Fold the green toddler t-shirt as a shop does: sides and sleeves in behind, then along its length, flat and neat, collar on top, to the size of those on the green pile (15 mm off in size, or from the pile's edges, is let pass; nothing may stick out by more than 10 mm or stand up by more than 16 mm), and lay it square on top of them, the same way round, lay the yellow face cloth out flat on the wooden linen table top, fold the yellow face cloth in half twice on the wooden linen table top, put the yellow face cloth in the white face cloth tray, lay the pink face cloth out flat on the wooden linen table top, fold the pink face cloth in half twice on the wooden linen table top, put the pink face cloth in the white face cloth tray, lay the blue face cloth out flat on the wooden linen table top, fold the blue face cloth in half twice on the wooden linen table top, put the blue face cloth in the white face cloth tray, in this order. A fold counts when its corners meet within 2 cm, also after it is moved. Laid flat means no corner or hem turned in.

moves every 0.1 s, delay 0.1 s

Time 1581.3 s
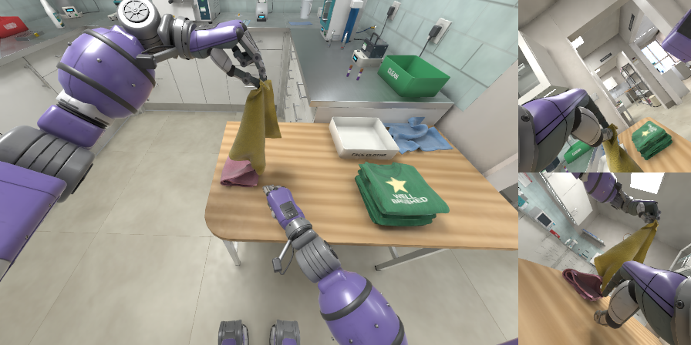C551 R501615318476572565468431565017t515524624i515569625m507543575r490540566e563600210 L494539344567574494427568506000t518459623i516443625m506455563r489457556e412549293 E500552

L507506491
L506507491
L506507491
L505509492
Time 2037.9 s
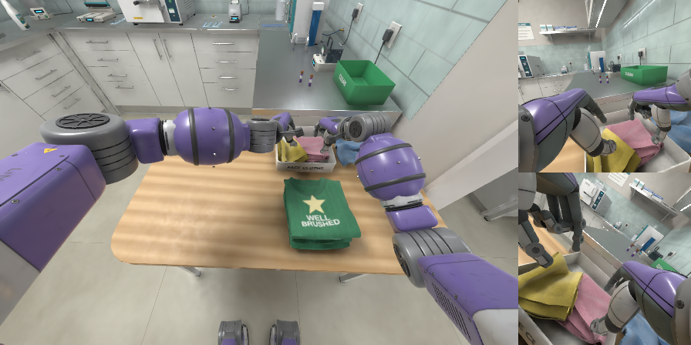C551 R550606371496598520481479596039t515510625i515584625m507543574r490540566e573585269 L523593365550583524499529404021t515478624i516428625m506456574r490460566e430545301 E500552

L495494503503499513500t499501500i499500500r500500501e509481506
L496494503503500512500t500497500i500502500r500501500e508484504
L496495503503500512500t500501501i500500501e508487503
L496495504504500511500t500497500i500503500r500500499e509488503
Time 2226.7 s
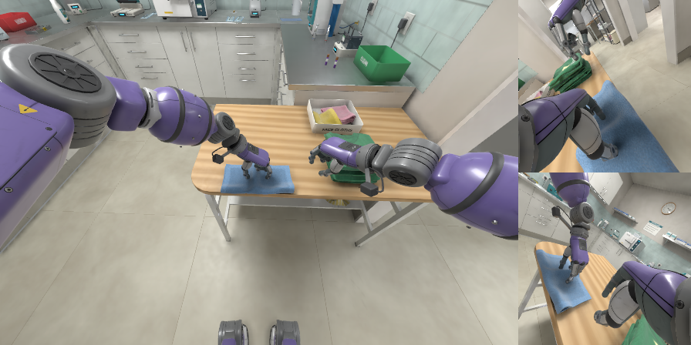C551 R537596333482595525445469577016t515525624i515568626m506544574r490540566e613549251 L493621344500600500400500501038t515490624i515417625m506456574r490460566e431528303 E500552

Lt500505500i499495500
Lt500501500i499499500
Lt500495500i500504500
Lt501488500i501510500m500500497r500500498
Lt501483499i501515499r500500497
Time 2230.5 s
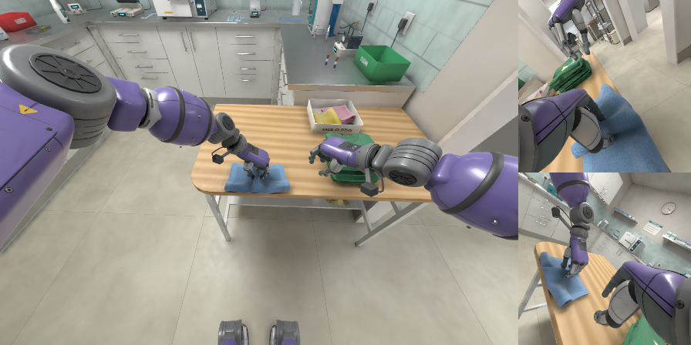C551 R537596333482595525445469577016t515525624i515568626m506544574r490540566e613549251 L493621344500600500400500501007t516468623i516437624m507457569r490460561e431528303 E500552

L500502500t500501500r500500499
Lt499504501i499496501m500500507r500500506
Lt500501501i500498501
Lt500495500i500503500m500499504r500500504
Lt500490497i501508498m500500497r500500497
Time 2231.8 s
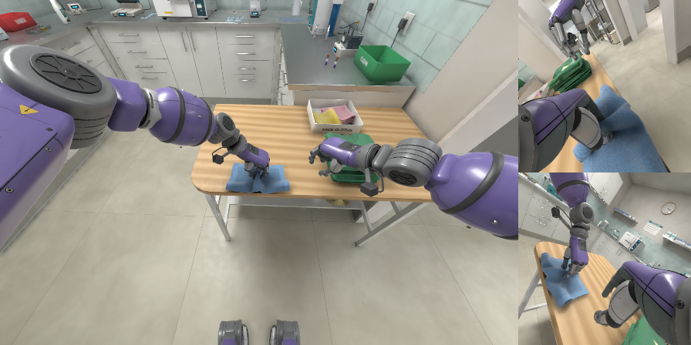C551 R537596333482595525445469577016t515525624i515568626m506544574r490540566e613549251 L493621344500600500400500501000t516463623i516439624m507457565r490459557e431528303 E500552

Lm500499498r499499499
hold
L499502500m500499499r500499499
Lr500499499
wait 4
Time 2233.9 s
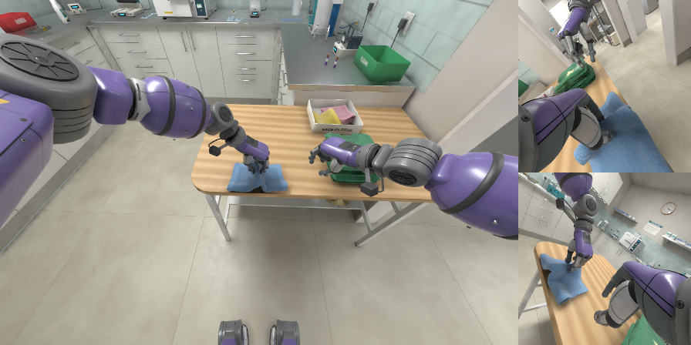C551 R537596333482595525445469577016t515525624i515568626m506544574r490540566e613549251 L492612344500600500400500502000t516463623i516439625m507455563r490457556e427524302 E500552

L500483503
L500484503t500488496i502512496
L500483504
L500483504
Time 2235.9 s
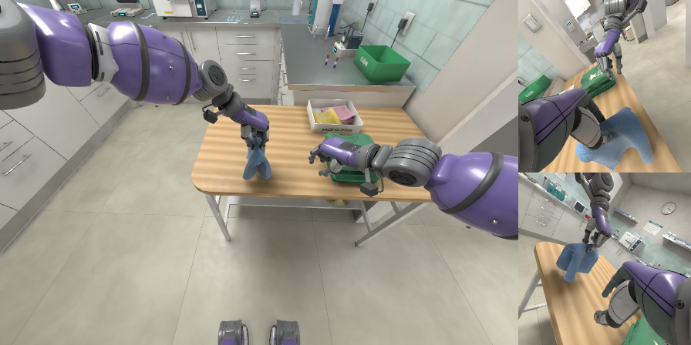C551 R537596333482595525445469577016t515525624i515568626m506544574r490540566e613549251 L492591350501600500401501487000t515463623i516440625m507455563r490457556e424511300 E500552

hold
hold
hold
hold
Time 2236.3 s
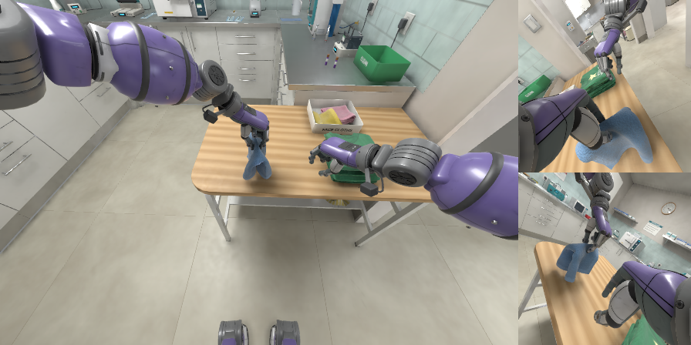C551 R537596333482595525445469577016t515525624i515568626m506544574r490540566e613549251 L492591350501600500401501487000t515463623i516440625m507455563r490457556e424511300 E500552

hold
hold
hold
hold
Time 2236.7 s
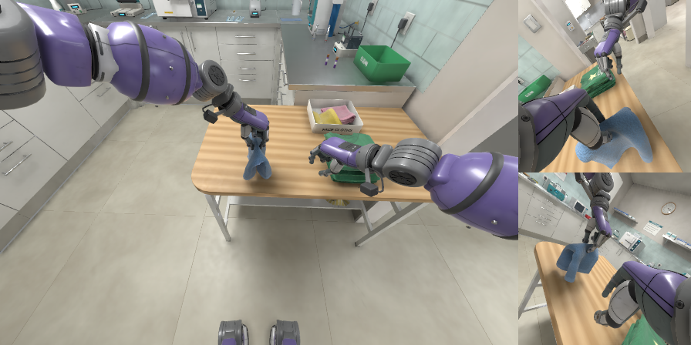C551 R537596333482595525445469577016t515525624i515568626m506544574r490540566e613549251 L492591350501600500401501487000t515463623i516440625m507455563r490457556e424511300 E500552

hold
hold
hold
hold
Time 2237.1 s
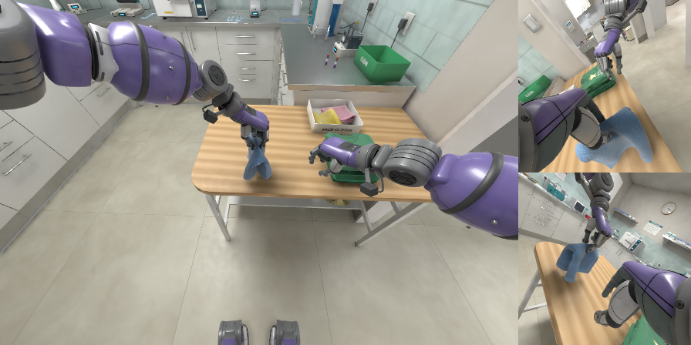C551 R537596333482595525445469577016t515525624i515568626m506544574r490540566e613549251 L492591350501600500401501487000t515463623i516440625m507455563r490457556e424511300 E500552

hold
hold
hold
hold
L500499501500498500500t501488496i502513496
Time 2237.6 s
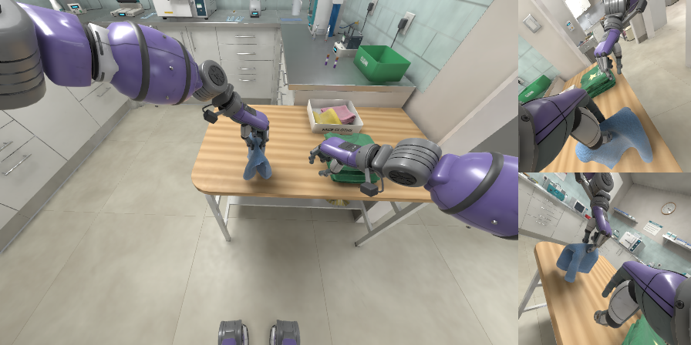C551 R537596333482595525445469577016t515525624i515568626m506544574r490540566e613549251 L492591350501600500401501487000t515463623i516440625m507455563r490457556e424511300 E500552

L499499501500496499500t501487496
L499498501501494498500
L498498501501494497500t502486495i503514495
L498497501501493497500
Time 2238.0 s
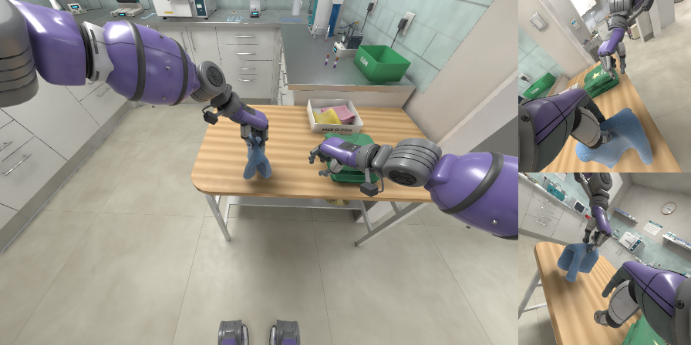C551 R537596333482595525445469577016t515525624i515568626m506544574r490540566e613549251 L492591351502600501402503481000t515462624i516440625m507455563r490457556e423510300 E500552

L498498502501493497500
L498498502501492497500
L498498502501492497500
L498497502502491497500
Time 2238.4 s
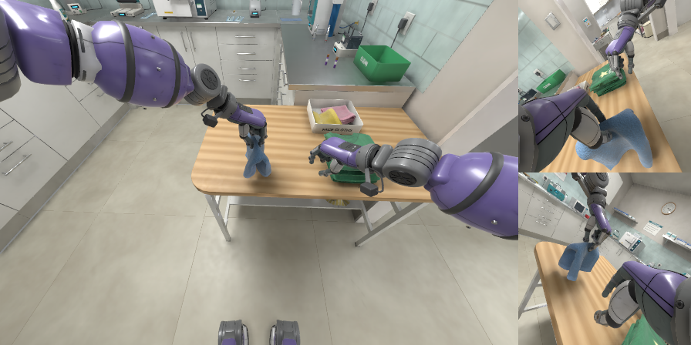C551 R537596333482595525445469577016t515525624i515568626m506544574r490540566e613549251 L491590351507600503405507471000t515462623i517440625m507455563r490457556e421509298 E500552

L498498501502491497500
L497498501502490496500
L497498502502490496500
L497498502502490496500
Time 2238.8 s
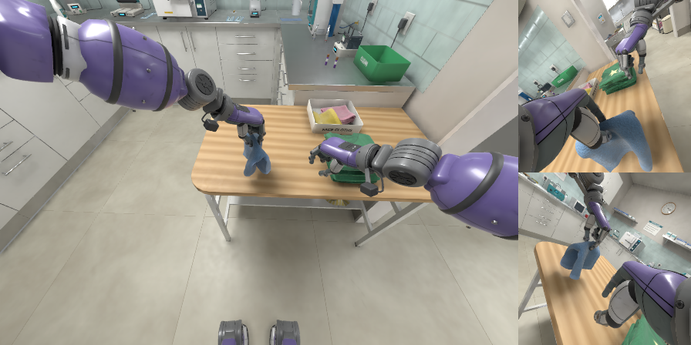C551 R537596333482595525445469577016t515525624i515568626m506544574r490540566e613549251 L490589352511599507410513459000t514462623i517440625m507455563r490457556e418506297 E500552

L498498501502489496500
L497499501502489495500
L497499501502489495500
L497500500504489495500
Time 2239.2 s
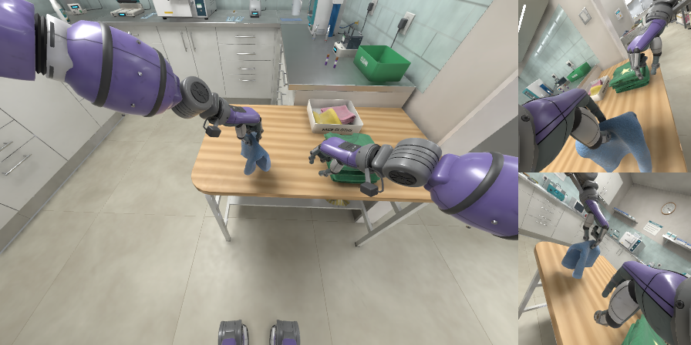C551 R537596333482595525445469577016t515525624i515568626m506544574r490540566e613549251 L489588353516598511418520446000t513461623i517440625m507455563r490457556e417503295 E500552

L497500500506490495500
L497501499507490495500
L496500500507490494500
L497500500507490494500e490508498
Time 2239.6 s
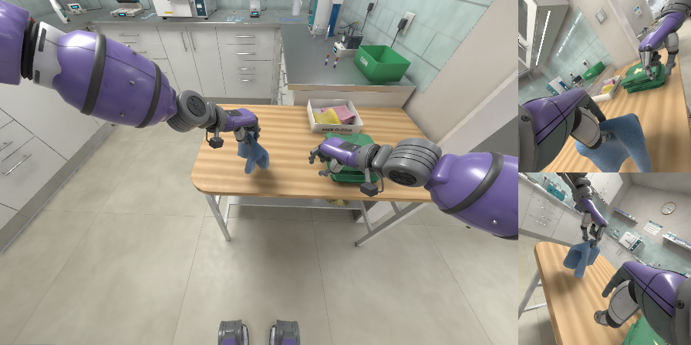C551 R537596333482595525445469577016t515525624i515568626m506544574r490540566e613549251 L488588353521595522429530437000t512461623i517440625m507455563r490457556e415502294 E500552

L497501500507490494500
L497501499507490494500e486516498
L497501499507490494500e485520499
L497501499507490494500i501514495e483525497
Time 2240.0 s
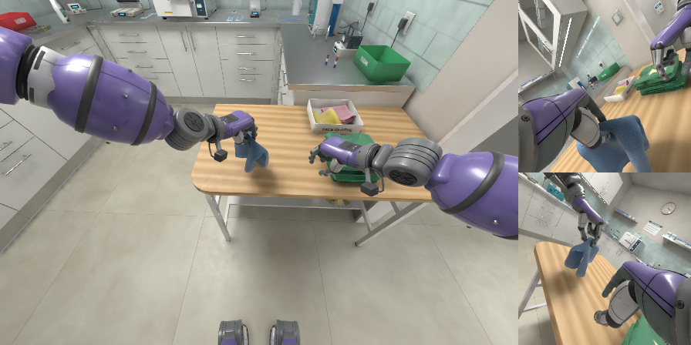C551 R537596333482595525445469577016t515525624i515568626m506544574r490540566e613549251 L487588354525591534441542431000t512461623i517440625m507455563r490457556e411506293 E500552

L498502499508490494500e486528498
L497501500508489494500e486530497
L498501500508489494500e488530497
L498502499507490494500e491532497
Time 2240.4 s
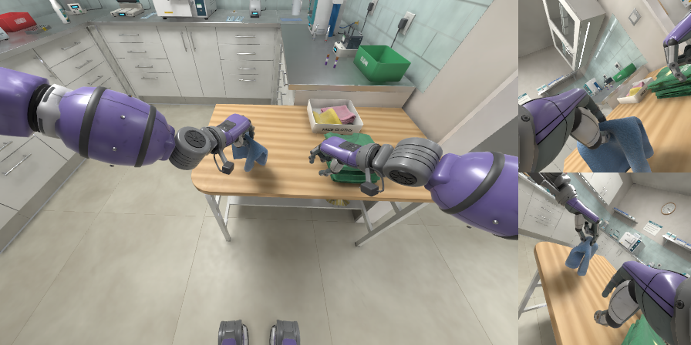C551 R537596333482595525445469577016t515525624i515568626m506544574r490540566e613549251 L486588354526583549458555428000t511461623i517441625m507455563r490457556e404520292 E500552

L498501499508490494500e492533496
L498501499509491495500e495532496
L498502499510492497500
L498502500511492498500
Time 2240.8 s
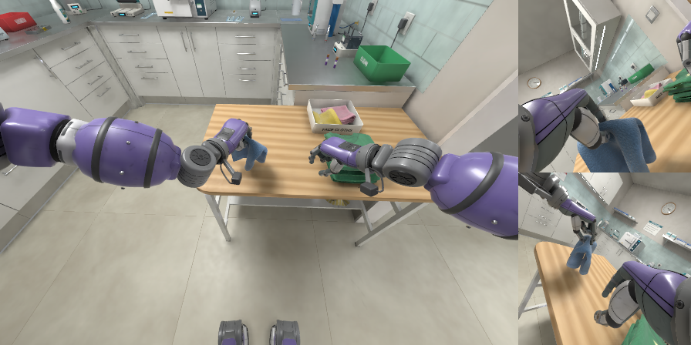C551 R537596333482595525445469577016t515525624i515568626m506544574r490540566e613549251 L485589354524576560469564430000t511461623i517441625m507455563r490457556e402530291 E500552

L499502499511492498500
L499502499511493497500
L499503499510493497500
L499503500510493498500
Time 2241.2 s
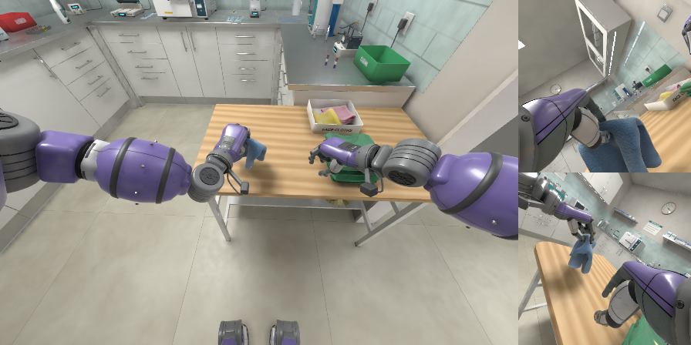C551 R537596333482595525445469577016t515525624i515568626m506544574r490540566e613549251 L484589354519564574480576439000t511461623i517442625m507455563r490457556e405541292 E500552

L499503500510493498500
L499503500510493498500
L499503499509494498500e512514503
L499503500509494498500
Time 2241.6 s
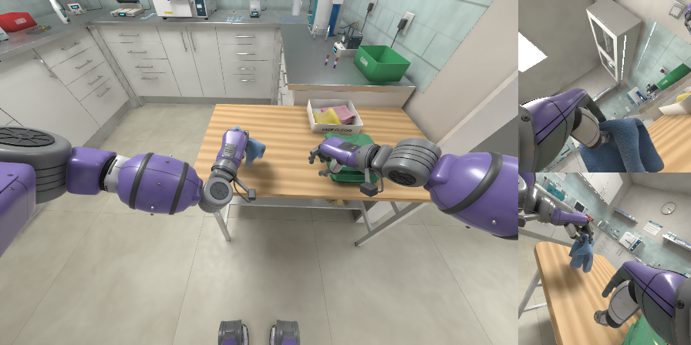C551 R537596333482595525445469577016t515525624i515568626m506544574r490540566e613549251 L483590355514555583487584447000t511461623i517442625m507455563r490457556e408546292 E500552

L499504500508494498500
L499503500508494499500
L499503500508494499500
L499503500507495498500
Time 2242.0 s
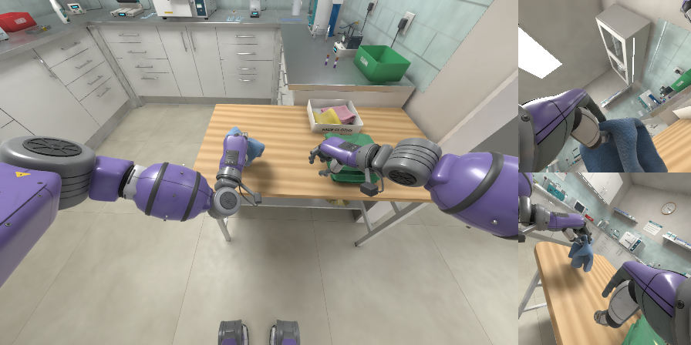C551 R537596333482595525445469577016t515525624i515568626m506544574r490540566e613549251 L483591355508544589493590456000t511460622i517442625m507455563r490457556e413552293 E500552

L500503500507495498500
L499502500506495499500
L500502500506496499500
L500502500505496499500
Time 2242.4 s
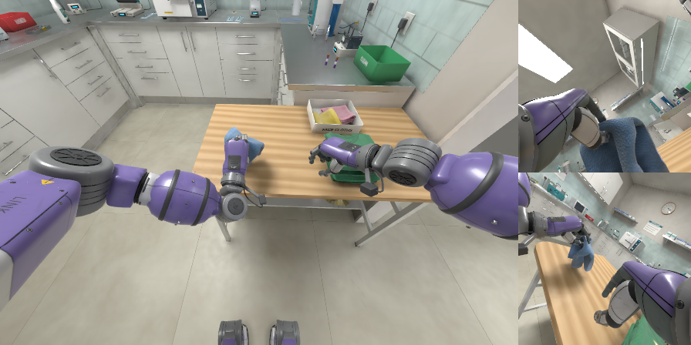C551 R537596333482595525445469577016t515525624i515568626m506544574r490540566e613549251 L482591355502536593497593464000t511460622i517442625m507455563r490457556e417557292 E500552

L500502500505497499500
L500501499503498499500
hold
hold
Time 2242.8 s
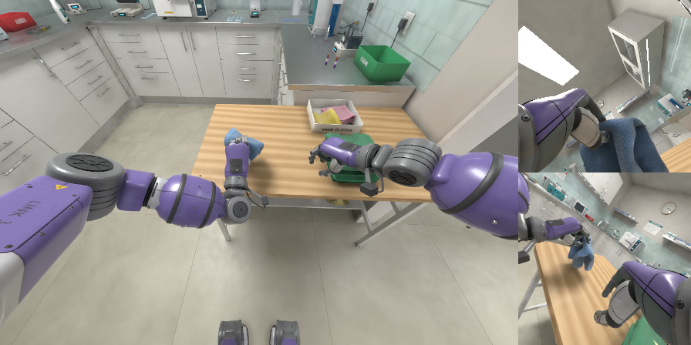C551 R537596333482595525445469577016t515525624i515568626m506544574r490540566e613549251 L482592355500531595500595469000t511460622i517442625m507455563r490457556e420560292 E500552

hold
hold
hold
hold
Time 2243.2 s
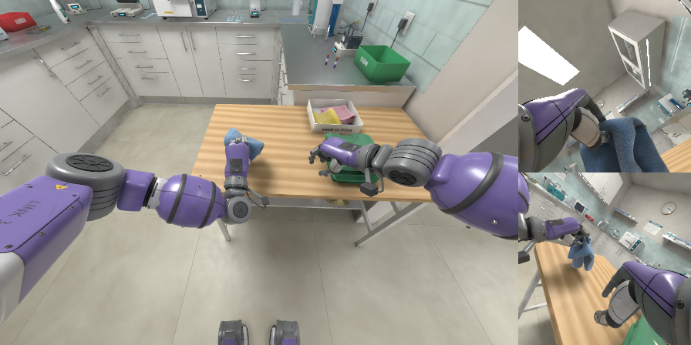C551 R537596333482595525445469577016t515525624i515568626m506544574r490540566e613549251 L482592355499531595500595469000t511460622i517442625m507455563r490457556e420560292 E500552

hold
hold
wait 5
L499502500
L499504500
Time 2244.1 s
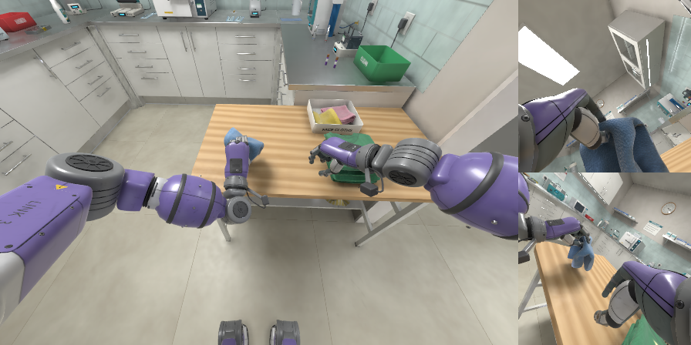C551 R537596333482595525445469577016t515525624i515568626m506544574r490540566e613549251 L482592355499531595500595469000t511460622i517442625m507455563r490457556e420560292 E500552

L499505500
L500505499
L500506498
L500507497
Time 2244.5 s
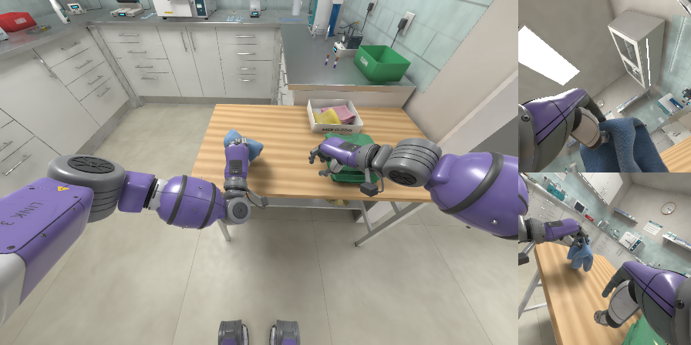C551 R537596333482595525445469577016t515525624i515568626m506544574r490540566e613549251 L482594355499531595500595469000t511460622i517442625m507455563r490457556e420562291 E500552

L499507497
L498507497e498509494
L498507496e496511492
L497508495e496511492
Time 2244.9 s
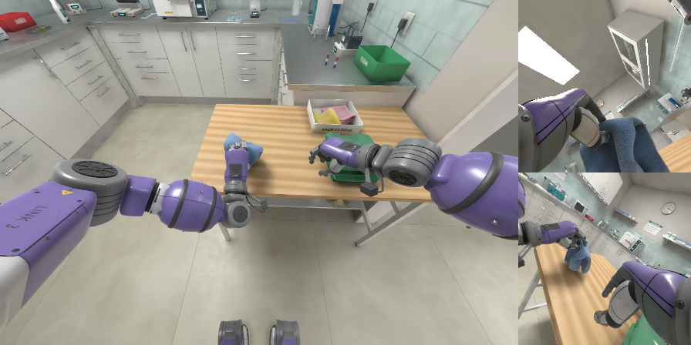C551 R537596333482595525445469577016t515525624i515568626m506544574r490540566e613549251 L481596354499531595500595469000t511460622i517442625m507455563r490457556e420563290 E500552

L497507494
L497507493
L497507492
L496508492
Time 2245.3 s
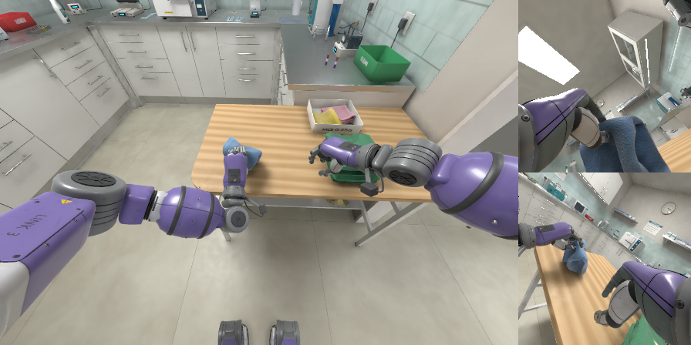C551 R537596333482595525445469577016t515525624i515568626m506544574r490540566e613549251 L480599351499531595500595469000t511460622i517442625m507455563r490457556e419567288 E500552

L496507492
L496507492e496508493
L497507493e496510491
L497508493e496510491
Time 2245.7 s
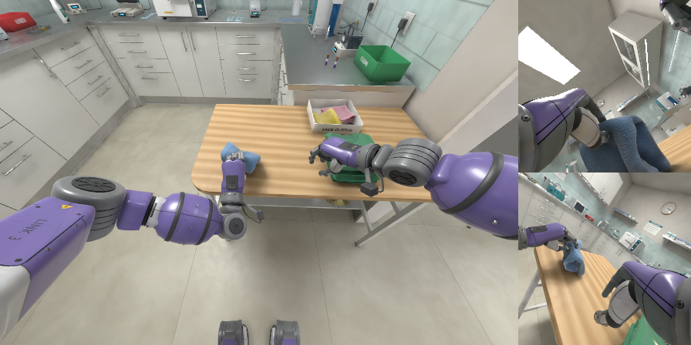C551 R537596333482595525445469577016t515525624i515568626m506544574r490540566e613549251 L478603347499531595500595469000t511460622i517442625m507455563r490457556e417570285 E500552

L497507493
L497507493
L497506494
L497506495
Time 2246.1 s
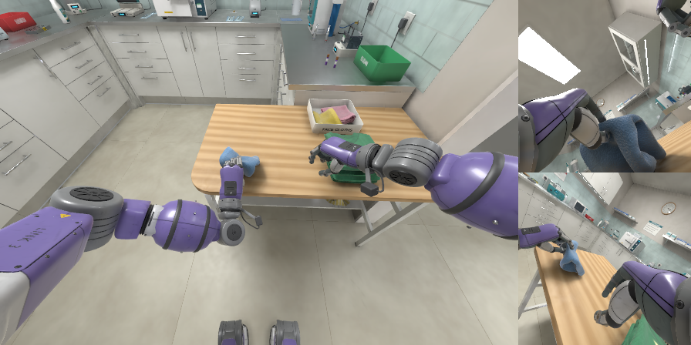C551 R537596333482595525445469577016t515525624i515568626m506544574r490540566e613549251 L477605345499531595500595469000t511460622i517442625m507455563r490457556e416572283 E500552

L498506495
L499505495e499506494
L499504495e498507492
L498504496e497507492
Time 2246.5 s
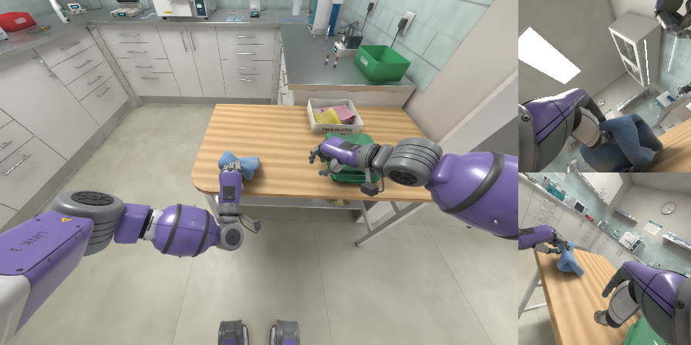C551 R537596333482595525445469577016t515525624i515568626m506544574r490540566e613549251 L477607343500531595500595469000t511460622i517442625m507455563r490457556e416574281 E500552

Le498504495
hold
hold
hold
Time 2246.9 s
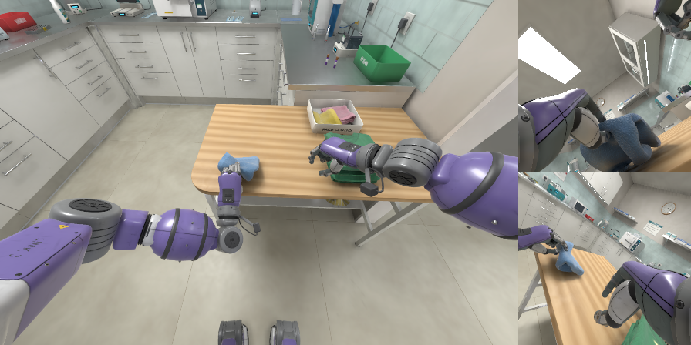C551 R537596333482595525445469577016t515525624i515568626m506544574r490540566e613549251 L476608342499531595500595469000t511460622i517442625m507455563r490457556e415575279 E500552

hold
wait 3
L500501498
L500503496
L501505494
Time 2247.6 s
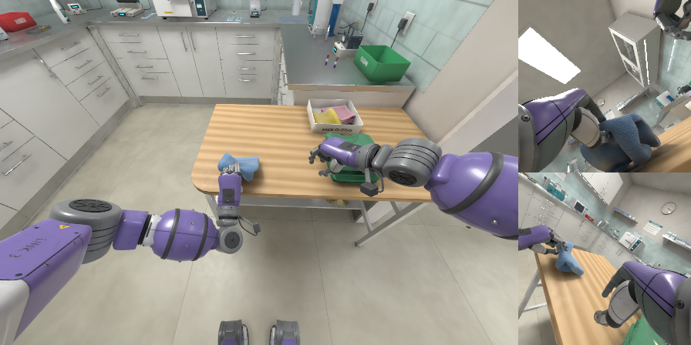C551 R537596333482595525445469577016t515525624i515568626m506544574r490540566e613549251 L476609341499531595500595469000t511460622i517442625m507455563r490457556e415576279 E500552

L501506493
L500507492
L500507491
L500507491
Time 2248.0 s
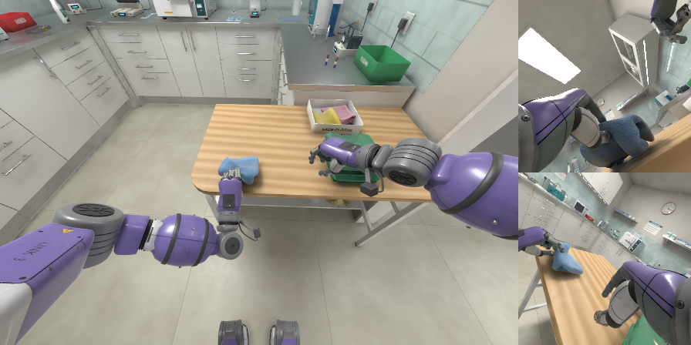C551 R537596333482595525445469577016t515525624i515568626m506544574r490540566e613549251 L476612338499531595500595469000t511460622i517442625m507455563r490457556e416578277 E500552

L501507490
L500508491e500509490
L500507491e499510489
L500507491
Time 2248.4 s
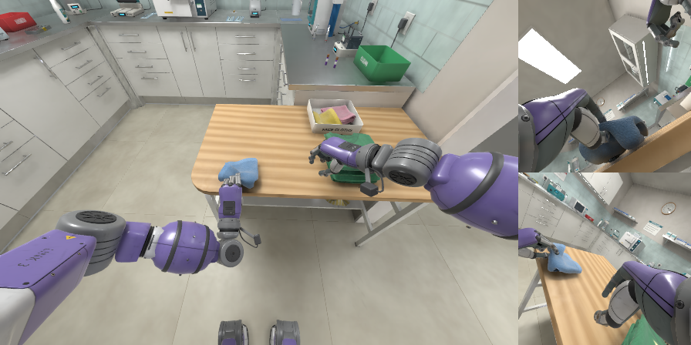C551 R537596333482595525445469577016t515525624i515568626m506544574r490540566e613549251 L476614335499531595500595469000t511460622i517442625m507455563r490457556e416580275 E500552

L500506492
L500505494
L500504495
hold
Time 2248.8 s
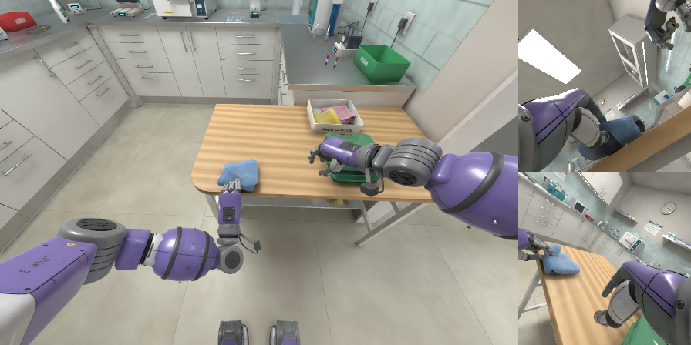C551 R537596333482595525445469577016t515525624i515568626m506544574r490540566e613549251 L476617332499531595500595469000t511460622i517442625m507455563r490457556e416582272 E500552

L500501499
hold
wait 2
R499499501500501501500t500499500i499502500 L500495503498499500500
R497497502499502502500t500498500 L500490506497499500500
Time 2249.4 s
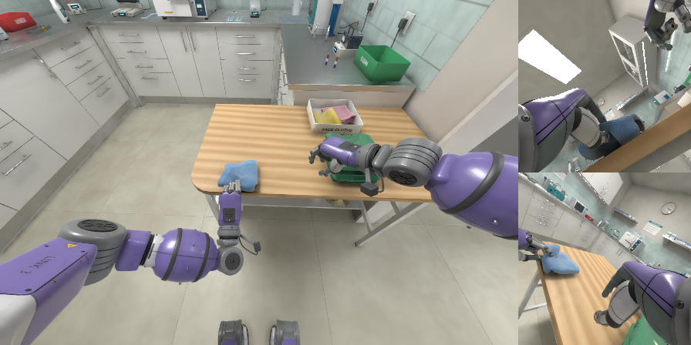C551 R537596333482595525445469577016t515525624i515568626m506544574r490540566e613549251 L476617331499531595500595469000t511460622i517442625m507455563r490457556e416583272 E500552

R496496503498502503500 L500487509496500500500
R496496504498502503500t500498500i500502500 L500486509495501499500
R496496504498503503500 L500484510494500499500
R495495504498503504500i500502500 L500484511493500500500
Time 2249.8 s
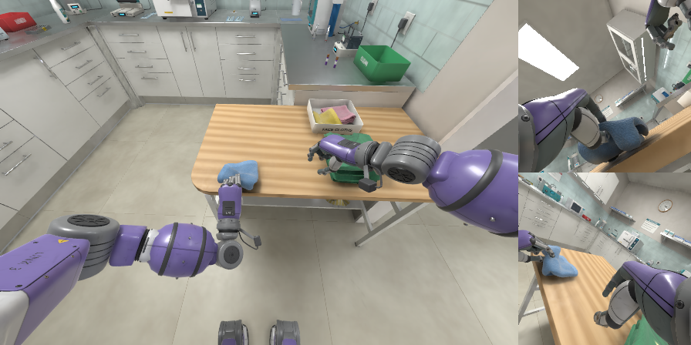C551 R536594334479595524448469579019t515523624i515570626m506544574r490540566e613550252 L476612334499536593500593464000t511460622i517442625m507455563r490457556e413579274 E500552

R495494504498503505500t500498500i500502500 L501484511493500500500
R495494505497503505500 L500484511493500500500e493486508
R495495506497504505500t501497500i500503500 L501486510492500499500e493486508
R494495506497504505500i500502500 L501487510492501499500
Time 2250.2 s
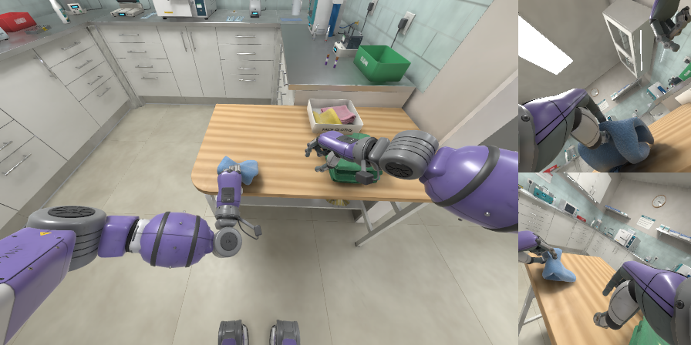C551 R534592336474594522454468583022t514521624i515573626m506544574r490540566e611551253 L477606338499545589501589455000t511461623i517442625m507455563r490457556e409575276 E500552

R494496506497504505500t500497500i500503500 L500488510492501499500
R493494506497504506500 L500487510492501499500
R493495507497504506500t500497500i500503500 L501489510491501499500
R493496507497504506500 L501488510490501499500
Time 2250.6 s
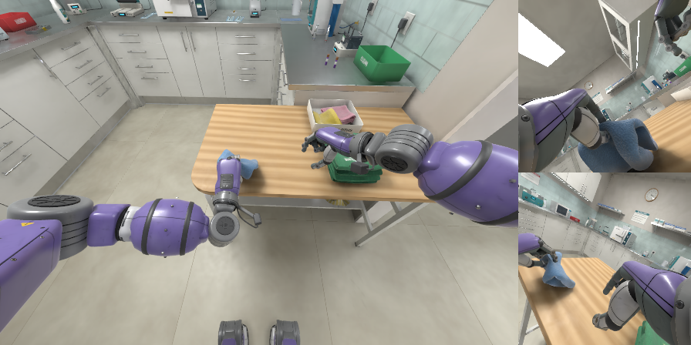C551 R531590338469593519461469586026t515518624i515576626m506544574r490540566e610553256 L477602342501555583501583445000t511461623i517442625m507455563r490457556e407570278 E500552

R494497507497504506500t500497500i500502500 L501489508490501499500
R493496508497503507500 L501489508490502499500
R494496508497503508500t500497500i500503500 L500491508490502499500t505487496e495485507
R493496509497503508500t500498500i500502500 L500490509490501498500e495484507
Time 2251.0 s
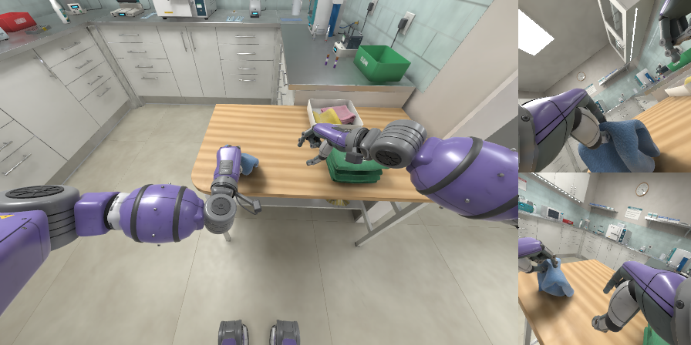C551 R528588342460590517469470590031t515515624i515578626m506544574r490540566e607555259 L477597346504568574501574432000t511462623i517443624m507455563r490457556e403563281 E500552

R494498508497503507500t500497500i500503500 L501491509490501499500
R494497509497503507500 L501491509490501499500i501512496
R493498508497503507500t500497500i500503500 L500493508490501499500t505486495
R493498508497503507500 L500492508491501498500
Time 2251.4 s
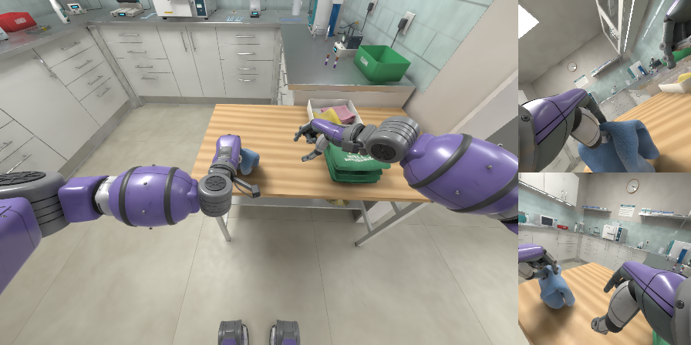C551 R525587345452587515475471592035t515512624i515581626m506544574r490540566e606557260 L478595349506576565501565424000t511462623i517443624m507455563r490457556e403559283 E500552

R492498508497503508500t500497500i500503500 L500493508491501498500
R492498508498503507500 L501494507490501498500t506485495
R492498507498504507500t500498500i500502500 L501494507490501499500
R492498507499504507500t500498500i500502500 L501495507491501499500i502512495
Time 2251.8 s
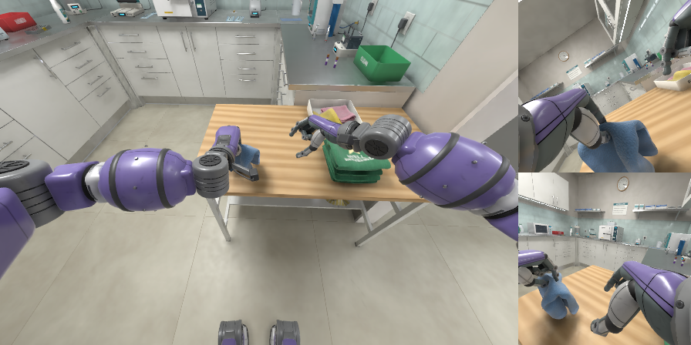C551 R521586348443581514483472595040t515509624i515585626m506544574r490540566e602560263 L478592352509585552502552415000t511462623i517444624m507455563r490457556e402553285 E500552

R492498506499503507500 L501495506492501499500e501487506
R492498506499503507500t500498500i500502500 L501495506492501498500
R492498506499503506500 L500495506492500498500
R492499506499503506500t500498500i500502500 L500496505492500499500
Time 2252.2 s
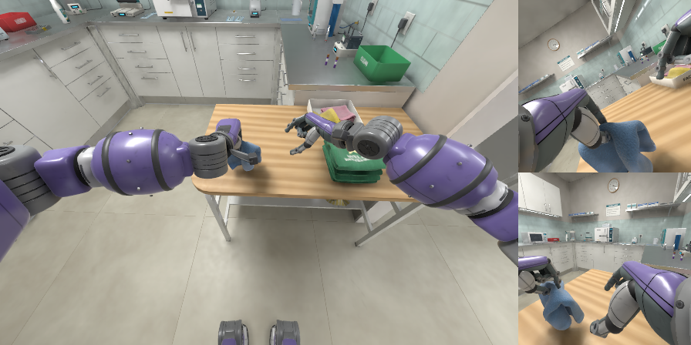C551 R518585351437576515489473596042t515507624i515586626m506544574r490540566e601563264 L479590354511590543501543410000t511462624i517444624m507455563r490457556e402550287 E500552

R492499506499502505500 L500497505493501499500
R493499505499502505500t500498500 L500498504493501499500
R493498504499502505500i500501500 L500497504493500499500
R494499504500503504500 L501497504494500499500
